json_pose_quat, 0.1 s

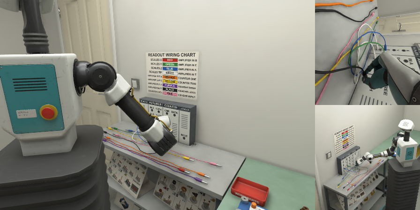R 469 -482 52, 46 -51 -73, 74 67 0, 2, tips 15 35 125, 16 59 126, 6 45 63, -10 43 56, -22 42 51. Base. Camera -669 -258 595, 95 -17 -28, -18 -98 -2
{"arm": {"position": [0.469, -0.482, 0.052], "rotation": [0.335, 0.377, 0.850, -0.150], "gripper": 0.002, "thumb": [0.015, 0.035, 0.125], "index": [0.016, 0.059, 0.126], "middle": [0.006, 0.045, 0.063], "ring": [-0.010, 0.043, 0.056], "little": [-0.022, 0.042, 0.051]}, "base": [0.000, 0.000, 0.000]}

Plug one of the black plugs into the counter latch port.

{"arm": {"position": [0.472, -0.486, 0.052], "rotation": [0.340, 0.372, 0.850, -0.151], "gripper": 0.000, "thumb": [0.016, 0.045, 0.122], "index": [0.017, 0.049, 0.123], "ring": [-0.011, 0.042, 0.057], "little": [-0.022, 0.042, 0.052]}}
